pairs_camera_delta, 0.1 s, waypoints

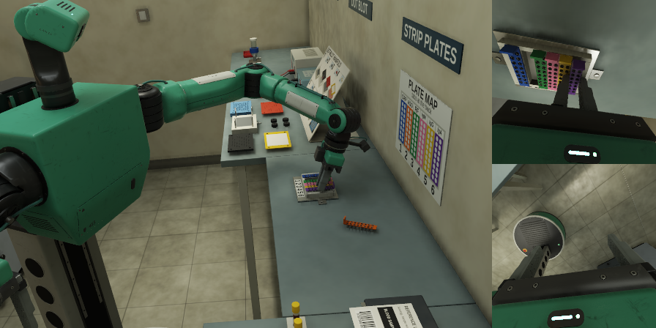R -330 248 568, 9 89 45, -42 44 -79, 110. L 222 61 1301, -23 87 43, 1 45 -89, 16. Base. Camera 694, -9 -89 -45

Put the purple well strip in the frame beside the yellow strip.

R: position x=+0 y=+0 z=+0 rotation rx=+0.0 ry=+0.0 rz=+0.0 | L: position x=+0 y=+0 z=+0 rotation rx=-0.2 ry=-0.3 rz=+0.7 grip=+10 | base forward=+1 left=+0 turn_left=+0.0
